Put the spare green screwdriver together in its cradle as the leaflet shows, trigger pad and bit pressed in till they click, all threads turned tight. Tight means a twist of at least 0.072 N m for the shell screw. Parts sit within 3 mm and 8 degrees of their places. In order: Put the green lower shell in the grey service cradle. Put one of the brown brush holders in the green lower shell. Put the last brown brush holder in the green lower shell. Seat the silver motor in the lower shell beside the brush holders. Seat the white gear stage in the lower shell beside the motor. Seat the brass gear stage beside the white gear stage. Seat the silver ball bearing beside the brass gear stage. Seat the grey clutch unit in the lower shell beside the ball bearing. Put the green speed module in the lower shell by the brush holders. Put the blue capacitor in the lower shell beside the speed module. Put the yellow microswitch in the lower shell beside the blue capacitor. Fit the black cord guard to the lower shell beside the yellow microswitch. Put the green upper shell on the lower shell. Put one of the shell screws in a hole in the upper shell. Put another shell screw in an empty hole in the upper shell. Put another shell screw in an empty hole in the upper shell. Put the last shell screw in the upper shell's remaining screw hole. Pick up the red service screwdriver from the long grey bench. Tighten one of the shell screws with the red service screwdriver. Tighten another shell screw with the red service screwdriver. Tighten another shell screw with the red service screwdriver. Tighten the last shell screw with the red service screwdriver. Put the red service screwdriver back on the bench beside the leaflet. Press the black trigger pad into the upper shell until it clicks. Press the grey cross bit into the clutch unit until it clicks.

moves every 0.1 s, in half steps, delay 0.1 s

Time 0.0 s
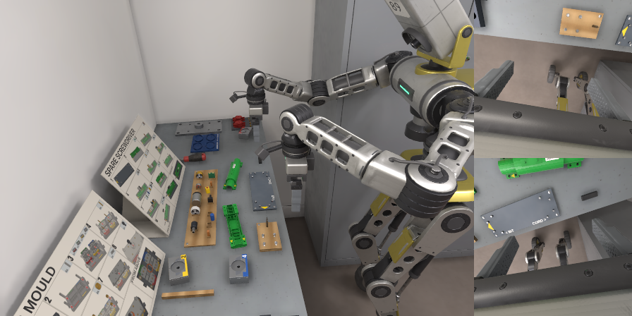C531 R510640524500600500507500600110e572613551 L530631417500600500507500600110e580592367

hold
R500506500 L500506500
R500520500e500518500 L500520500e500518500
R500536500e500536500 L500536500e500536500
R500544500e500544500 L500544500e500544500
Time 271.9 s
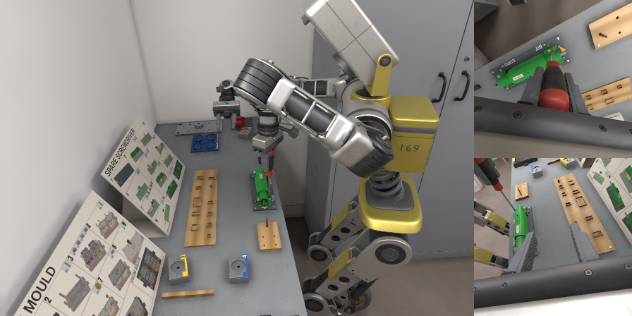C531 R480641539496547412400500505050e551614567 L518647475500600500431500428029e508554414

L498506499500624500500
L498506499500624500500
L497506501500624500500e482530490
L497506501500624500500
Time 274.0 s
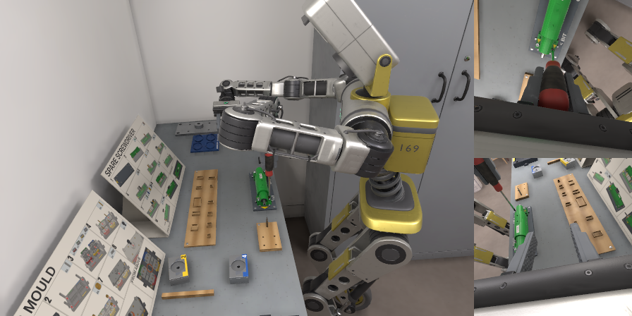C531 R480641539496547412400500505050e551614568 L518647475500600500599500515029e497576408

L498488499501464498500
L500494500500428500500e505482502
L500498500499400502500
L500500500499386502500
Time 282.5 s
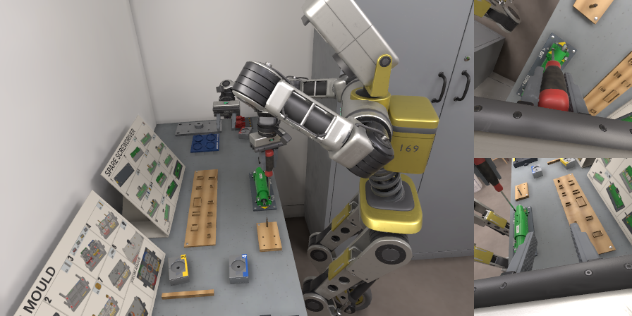C531 R480641539496547412400500505050e551614568 L518647475500600500404500474029e507555414

L498504499500624500500e481532489
L498504499500624500500
L498504499500624500500
L498504499500624500500e486528492
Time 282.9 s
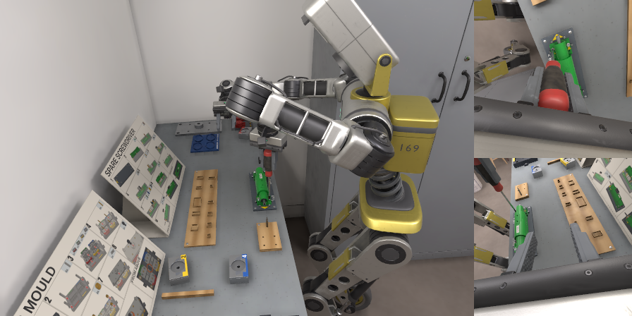C531 R480641539496547412400500505050e551614567 L518647475500600500419500559029e503562411

L500504500500624500500
L500504500500624500500
L500504500500624500500e490526493
L498504499501624498500
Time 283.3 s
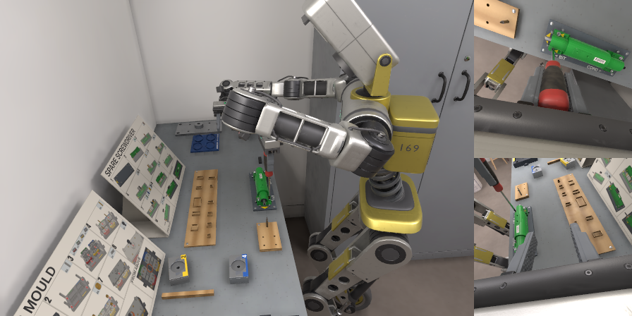C531 R480641539496547412400500505050e551614567 L518647475500600500496500600029e500567410

L498504499500624500500e492522494
L500504500500622500500
L500504500502614501500
L500504500503574499500
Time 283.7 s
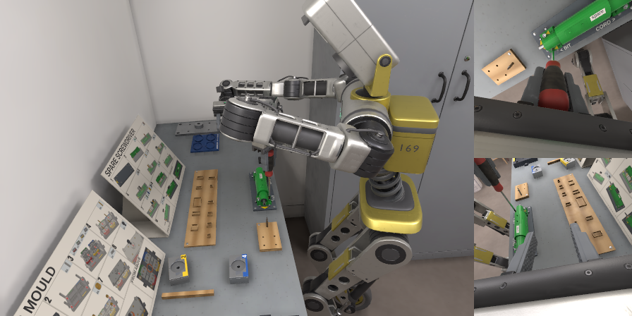C531 R480641539496547412400500505050e551614568 L518647475500600499574500567029e499572409

L498504499501532498500
hold
hold
hold
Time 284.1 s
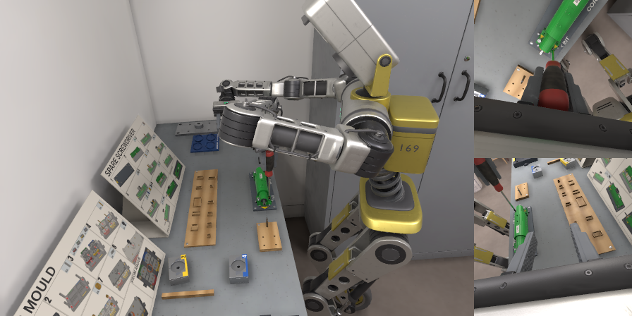C531 R480641539496547412400500505050e551614568 L518647475500600500591500541029e498574408

hold
L500504500500498500500
L500504500500492500500e502494501
L500496500500492500500
L501486498
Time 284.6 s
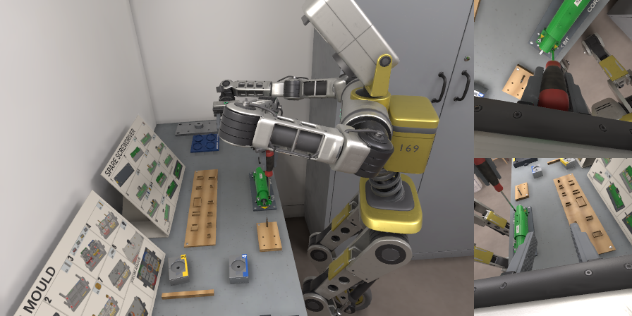C531 R480641539496547412400500505050e551614567 L518647475500600500590500543029e498573408

L501470498
L500464500502496501500
L497474501500474500500
L496488500500448500500
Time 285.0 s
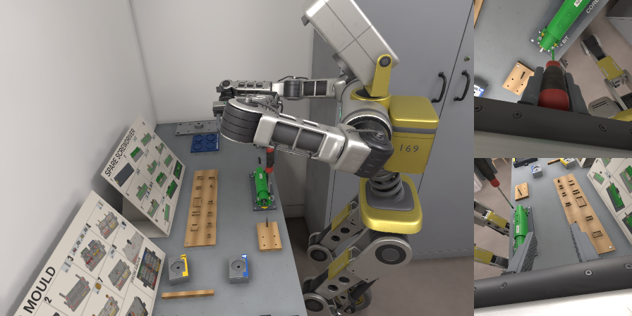C531 R480641539496547412400500505050e551614568 L518642475500600500589500546029e499571407

L493496501500422500500e508480501
L491496500500402500500
L489496500500394500500
L489496500500390500500e512474503
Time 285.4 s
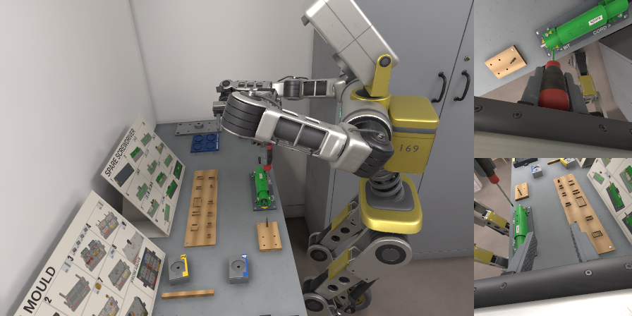C531 R480641539496547412400500505050e551614568 L517640475500600500553500585029e501567407

L491498500500390500500e513472506
L491496500500390500500e513474506
L489498500500390500500e514476504
L489498500500390500500e515474505
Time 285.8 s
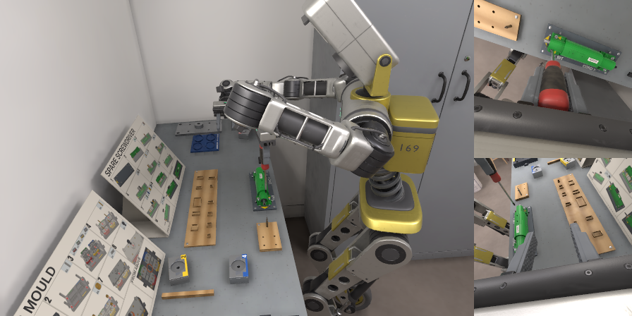C531 R480641539496547412400500505050e551614568 L515640475500600500475500597029e503561407

L491498500500390500500
L491498500500388500500
L490500498499388502500
L492500499500390500500e521468511
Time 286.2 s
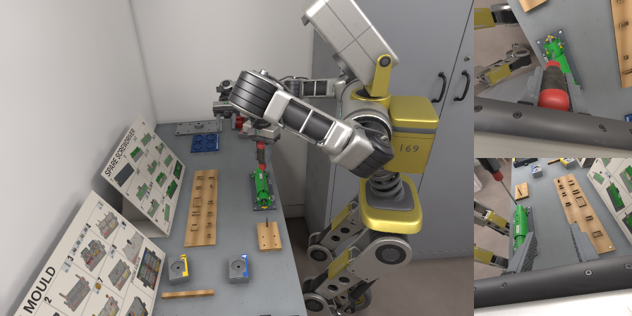C531 R480641539496547412400500505050e551614568 L512639475500600500412500548029e506556408

L492498499500390500500
L489498500500390500500
L489500500500390500500
L492500499500390500500e528468521
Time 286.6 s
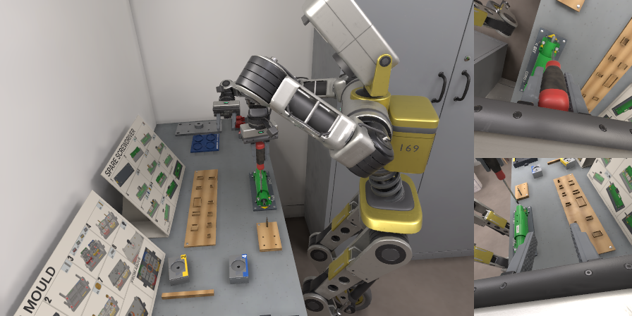C531 R480641539496547412400500505050e551614568 L510639474500600500405500469029e510550411

L492500499499392502500
L492498499499396502500
L494500499500410500500
L496500500500430500500
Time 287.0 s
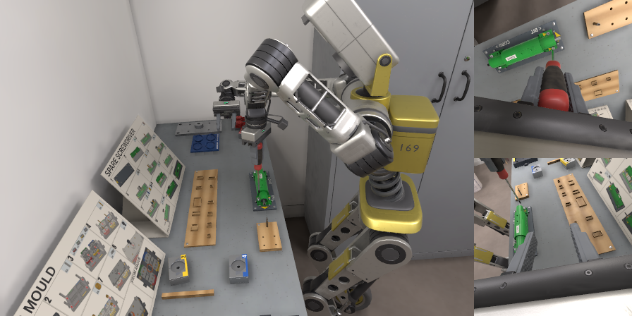C531 R480641539496547412400500505050e551614567 L508640474500600500456500410029e516544415

L496498500500462500500
L498498499500488500500
hold
hold
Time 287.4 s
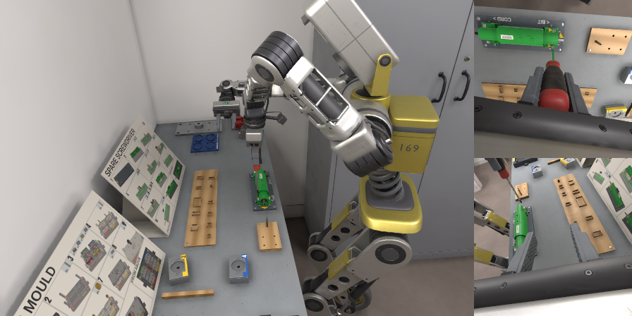C531 R480641539496547412400500505050e551614567 L508639474500600500488500401029e519542417

L502512501500498500500
L502524501500496500500
L500528500500496500500
L500524500500496500500e489514506
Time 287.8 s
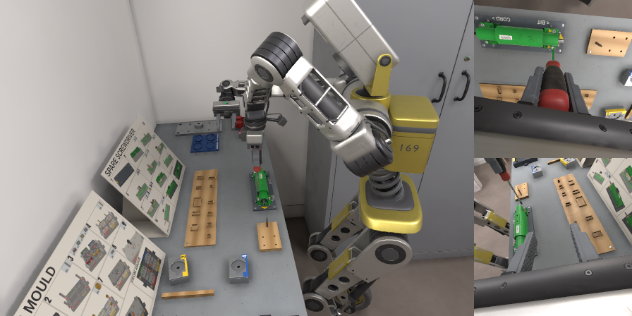C531 R480641539496547412400500505050e551614567 L508642474500600500489500401029e518542418

L500520500e486516503
L500516500500506500500e486516498
L500508500500540500500
L500506500500576500500
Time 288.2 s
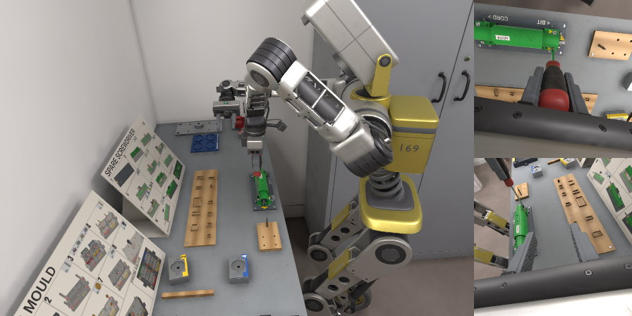C531 R480641539496547412400500505050e551614568 L508646474500600500489500401029e516545419

L500506500501602498500
L500506500501616498500
L500506500501622498500
L500506500501624498500e473534482
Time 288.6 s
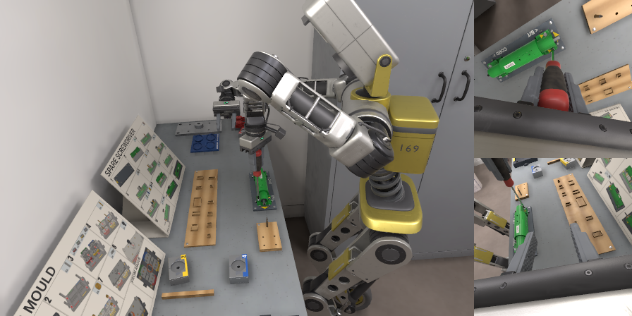C531 R480641539496547412400500505050e551614568 L508646474500600500429500429029e510551414

L500506500501624498500
L500506500500624500500
L500506500500622500500
L501506498501622498500e484530486
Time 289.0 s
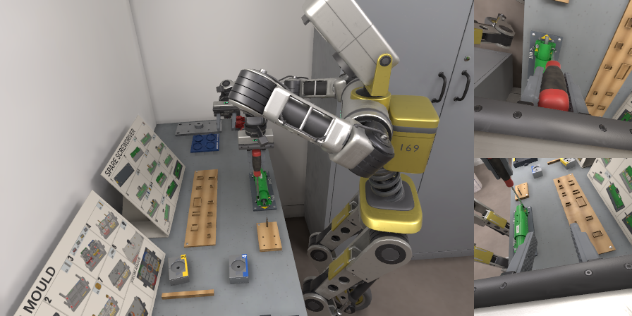C531 R480641539496547412400500505050e551614567 L508646475500600500401500512029e505558411

L501506498501624498500
L500506500500624500500
L500506500500624500500
L500506500500622500500e488526493
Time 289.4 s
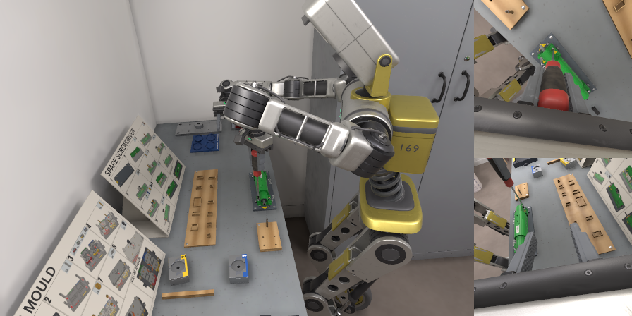C531 R480641539496547412400500505050e551614567 L508646475500600500447500585029e502564408

L501506498501622498500
L501506498501624498500e492522492
L501506498500624500500
L500506500500622500500
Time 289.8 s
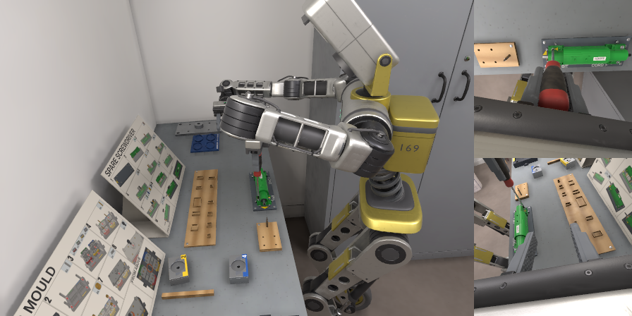C531 R480641539496547412400500505050e551614567 L508646474500600500533500594029e500569406

L500506500500612500500
L498506499501596498500e495516498
L499506497501560498500
hold
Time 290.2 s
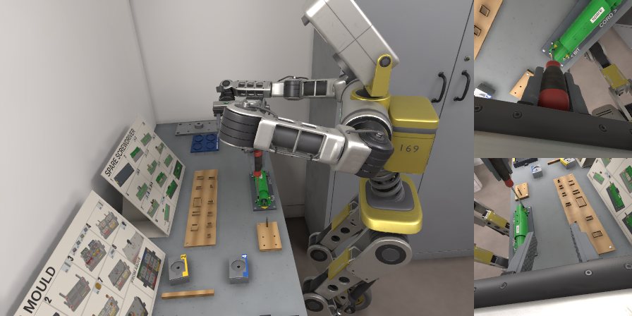C531 R480641539496547412400500505050e551614568 L508646474500600500591500542029e498573405

hold
hold
L502496501
L502488501500494500500
L502488501500464500500
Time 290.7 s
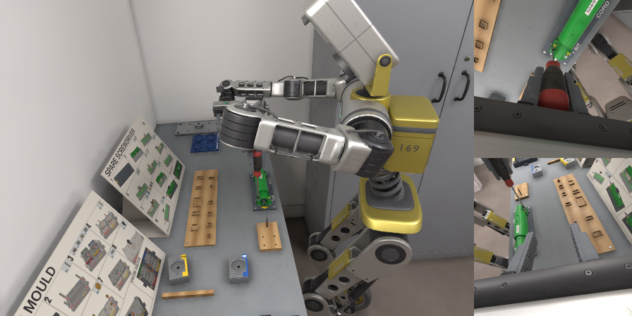C531 R480641539496547412400500505050e551614567 L508646474500600500595500533029e498573405

L500494500500428500500
L500500500500400500500e508480508
L499500502500386500500
L500498500500380500500
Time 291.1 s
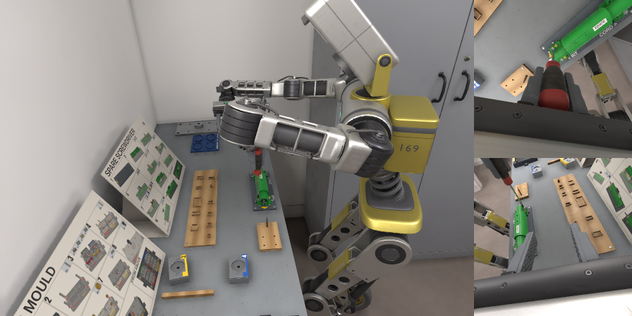C531 R479641539496547412400500505050e551614567 L508645474500600500570500572029e499571405

L498498499500378500500e509476508
L500500500500378500500
L499500502500378500500e513472510
L499500502500378500500
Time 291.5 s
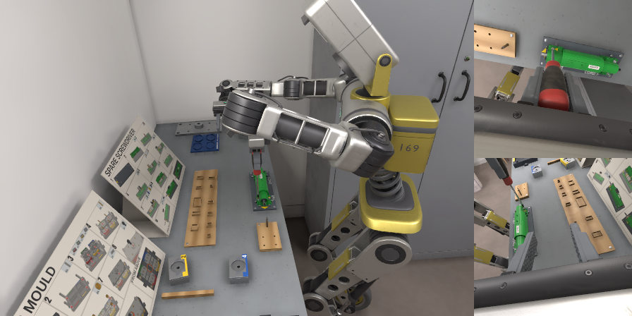C531 R480641539496547412400500505050e551614567 L508645474500600500488500599029e501566407

L498498499500378500500
L500498500500378500500e515470511
L500500500500380500500
L500500500500380500500
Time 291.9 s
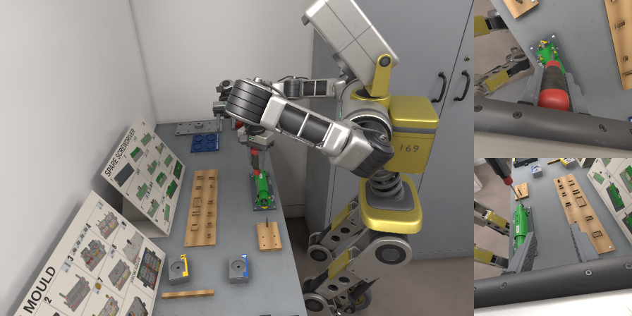C531 R479641539496547412400500505050e551614567 L508645475500600500415500552029e504560409

L498500499500378500500e523468517
L498498499500378500500
L500498500500378500500
L501500498500378500500e529464524
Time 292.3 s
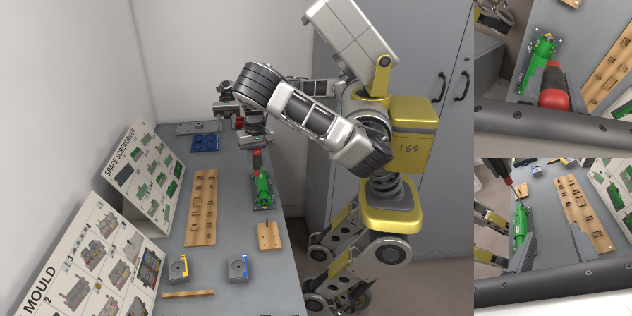C531 R480641539496547412400500505050e551614567 L508645474500600500406500466029e508553412

L501500498500380500500
L500498500498380499500
L500500500498380499500
L500500500499390502500e516486514
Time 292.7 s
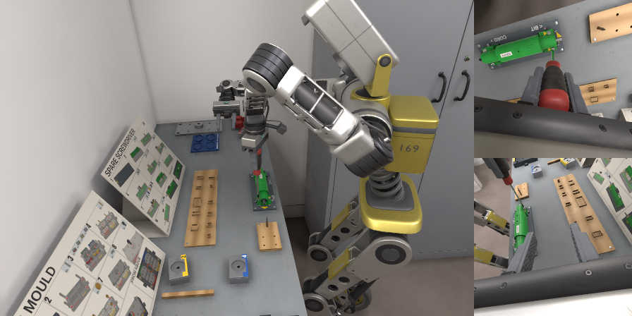C531 R480641539496547412400500505050e551614568 L508645474501600500467500405029e515546417

L501500498499408502500e500498500
L501508498500446500500
L500516500500486500500
L502514501500534500500
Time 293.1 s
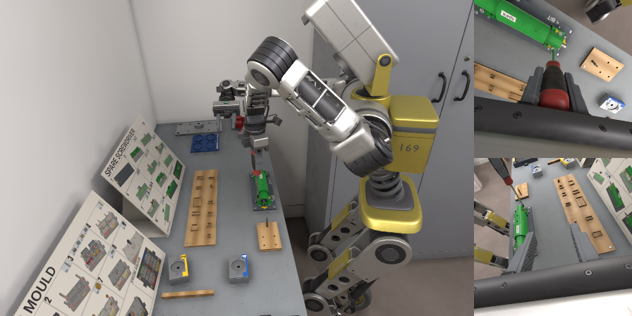C531 R480641539496547412400500505050e551614567 L508645474500600500531500405029e516544419

L500506500500574500500
L498506499501602498500
L498506499501616498500
L500506500500622500500
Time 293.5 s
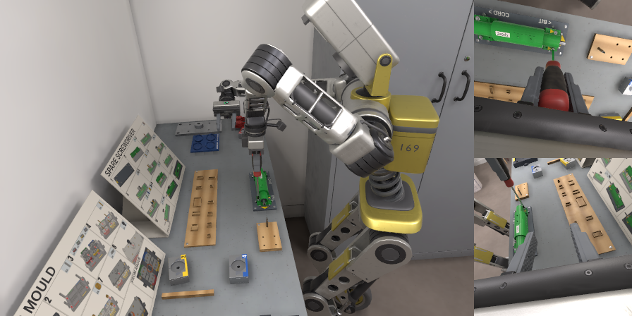C531 R480641539496547412400500505050e551614567 L508646474500600500487500401029e512548417

L500506500500624500500
L500506500501624498500e476536481
L500506500501624498500
L500506500500624500500
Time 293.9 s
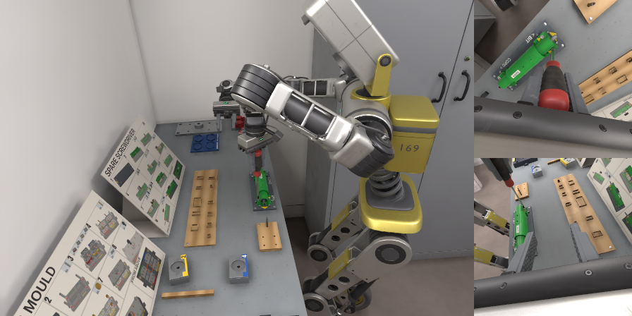C531 R480641539496547412400500505050e551614567 L508646475500600500415500448029e506556412

L500506500500624500500
L500506500501624498500e483530488
L500506500501624498500
L500506500500624500500
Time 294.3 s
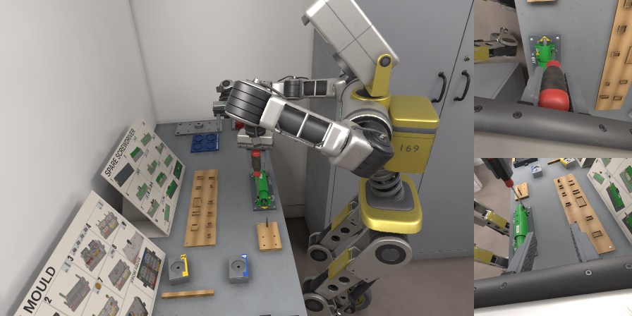C531 R480641539496547412400500505050e551614568 L508646475500600500406500534029e503562409

L500506500500624500500
L501506498501624498500e491524492
L501506498501624498500
L501506498500624500500
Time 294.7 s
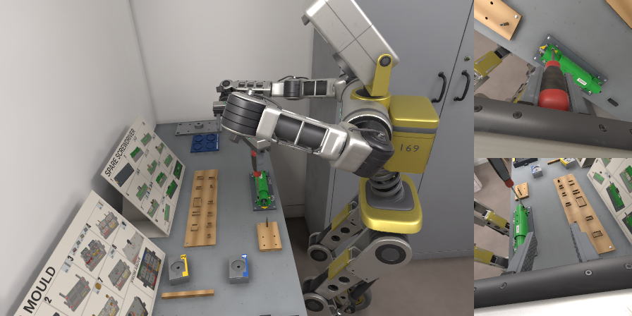C531 R480641539496547412400500505050e551614567 L508646475500600500468500595029e500568407

L500506500500624500500
L498506499501624498500e492524494
L498506499501622498500
L501506498500612500500
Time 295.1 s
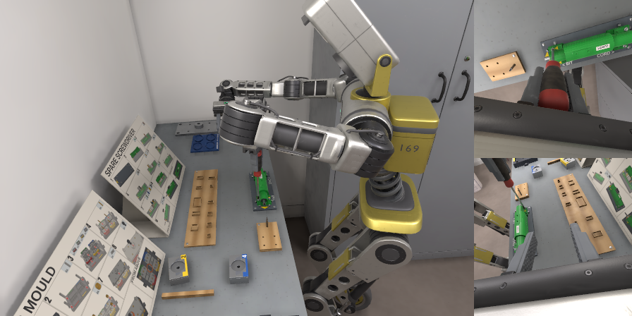C531 R480641539496547412400500505050e551614567 L508646474500600500554500584029e498572406

L501506498500594500500e495514496
L500506500501556498500
L500506500501522498500
hold
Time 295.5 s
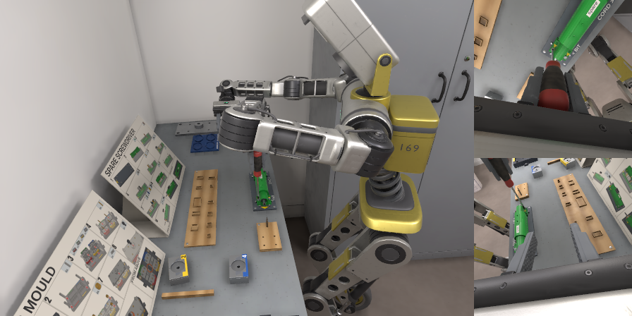C531 R480641539496547412400500505050e551614567 L508646474500600500594500535029e498575405

hold
L500496500
L500488500500496500500
L500488500500464500500
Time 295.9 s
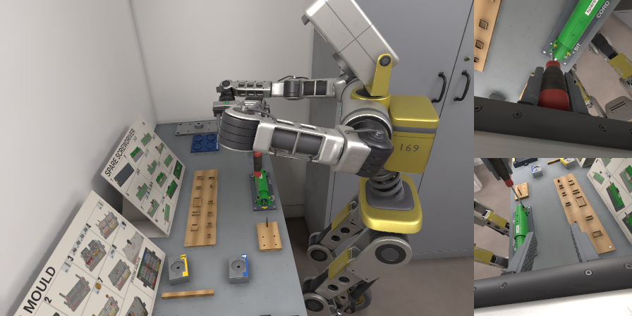C531 R480641539496547412400500505050e551614567 L508646474500600500594500533029e498575405

L500494500500426500500
L499498502500400500500e507480505
L499498502500386500500
L502500501500380500500
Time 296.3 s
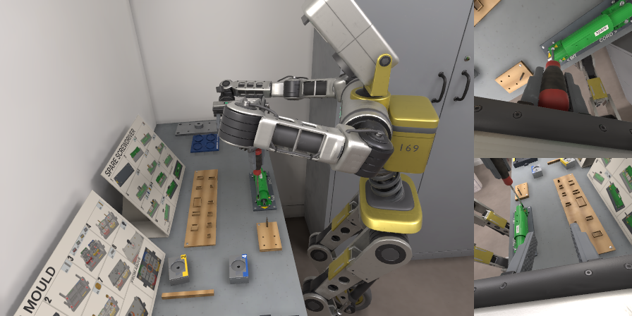C531 R479641539496547412400500505050e551614567 L508645474500600500562500579029e498572405

L500500500500378500500e509476504
L500500500500378500500
L497498501500378500500
L499500502500378500500e511474509
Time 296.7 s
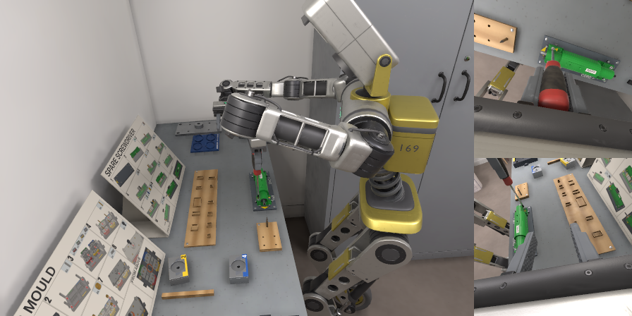C531 R480641539496547412400500505050e551614567 L508645475500600500477500597029e500568406

L498500499500378500500
L500498500500380500500
L500500500500380500500e516470514
L498500499500378500500
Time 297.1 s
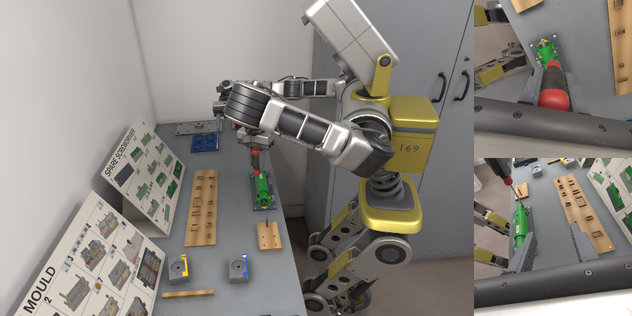C531 R480641539496547412400500505050e551614568 L508645475501600500410500543029e503563408

L498498499500378500500
L500500500498378499500
L500500500498378499500e523464521
L500500500499378502500
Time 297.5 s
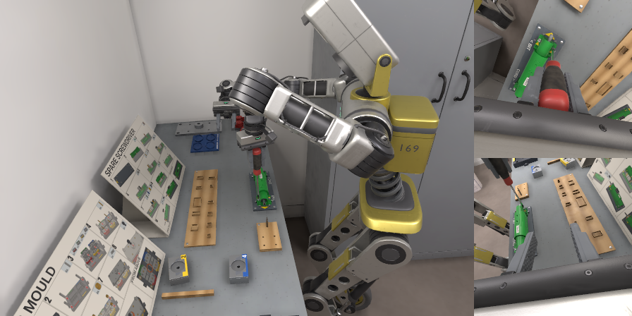C531 R480641539496547412400500505050e551614567 L508645475501600500410501456029e506556411

L501498498499380502500
L501500498500380500500
L499500497500380500500
L501500498500390500500e534468526
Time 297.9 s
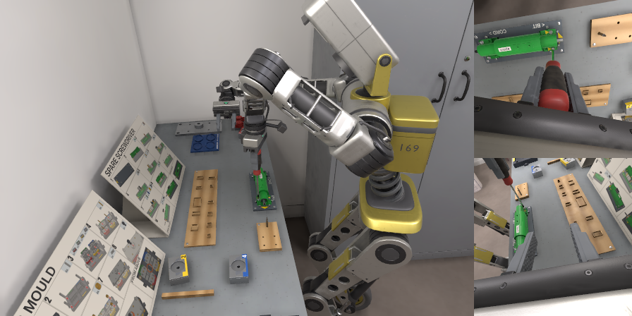C531 R480641539496547412400500505050e551614567 L508645474500600500478500402029e512549415

L500500500500408500500e525478522
L500508500500446500500e504498511
L500514500500486500500e487512499
L500512500500534500500
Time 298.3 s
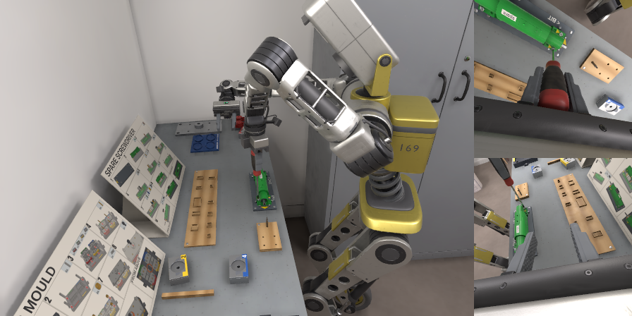C531 R480641539496547412400500505050e551614567 L508646474500600500532500405029e516545419

L500504500500574500500
L500504500500602500500
L500506500500618500500
L500506500501624498500
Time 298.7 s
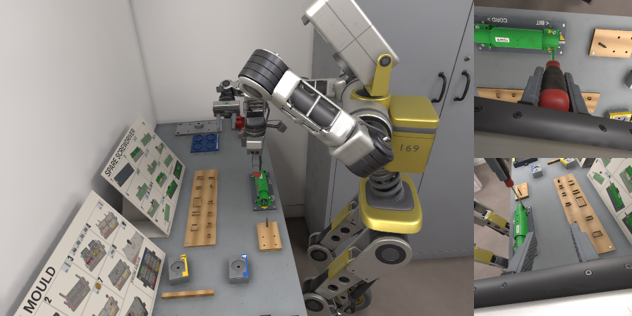C531 R480641539496547412400500505050e551614567 L508646474500600500476500403029e512549416

L498504499501624498500
L500504500501624498500e477534483
L500506500500624500500
L500506500500624500500
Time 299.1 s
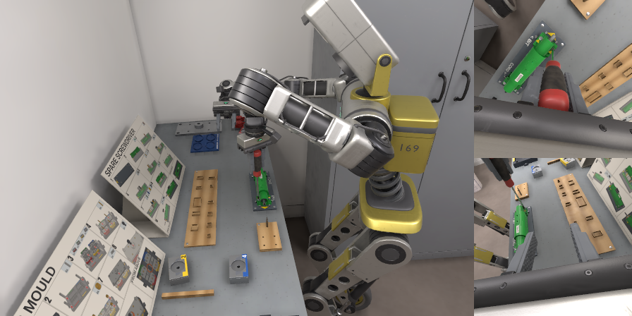C531 R480641539496547412400500505050e551614567 L508647475500600500409500458029e506557411

L500504500500624500500
L500504500501624498500e485530489
L500506500500624500500
L500506500500624500500
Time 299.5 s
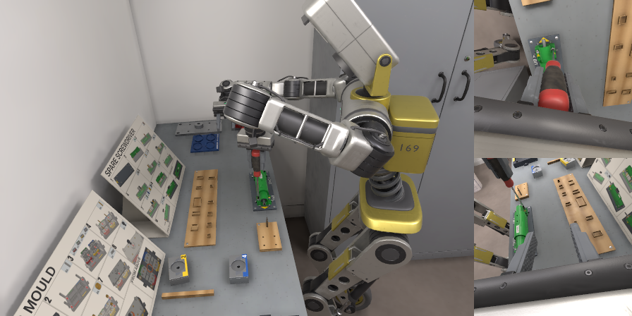C531 R480641539496547412400500505050e551614567 L508647475500600500411500545029e502563409

L500506500500624500500e489526491
L500504500501624498500
L500504500501624498500
L501506498501624498500e491522492
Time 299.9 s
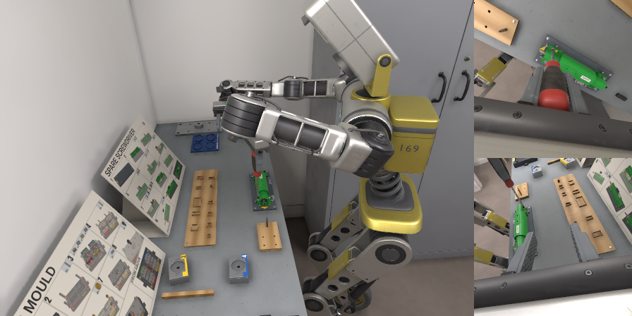C531 R480641539496547412400500505050e551614567 L508647475500600500479500598029e500568407

L501506498501624498500
L501506498500624500500
L501504498500622500500
L499506497501612498500e496518494
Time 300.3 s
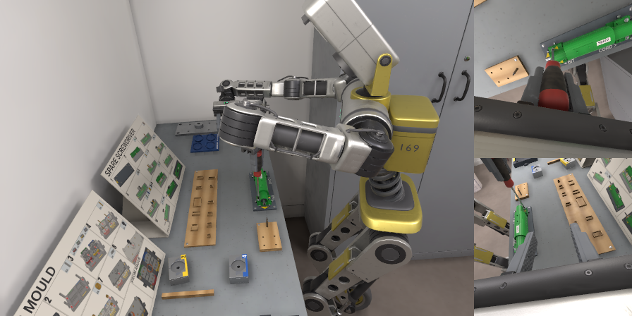C531 R480641539496547412400500505050e551614567 L508647474500600500563500577029e498573406

L498506499501594498500
L500504500500556500500
L500504500500522500500
hold
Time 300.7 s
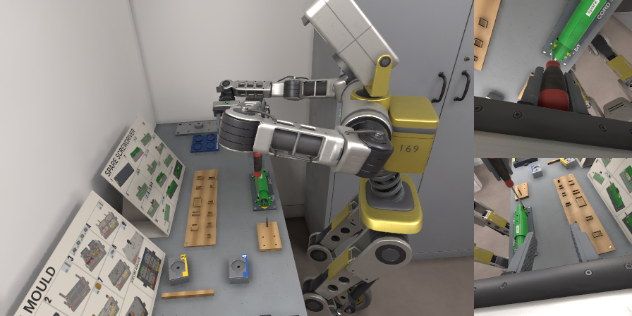C531 R480641539496547412400500505050e551614568 L508647474500600500594500534029e498575405

hold
L500496500
L500488500500496500500
L500488500500464500500
L500494500500428500500
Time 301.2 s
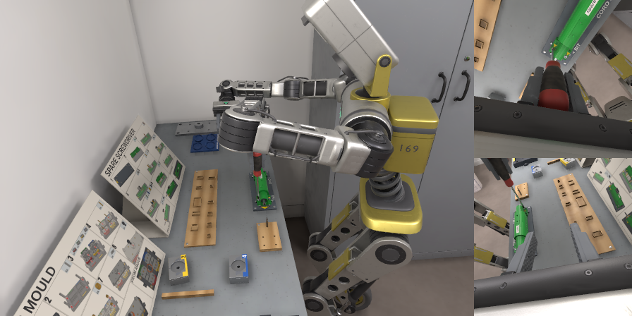C531 R479641539496547412400500505050e551614568 L508646474500600500594500534029e498575405

L500498500500400500500e505480502
L501500503500386500500
L502500501500380500500
L499500502500378500500e508476506
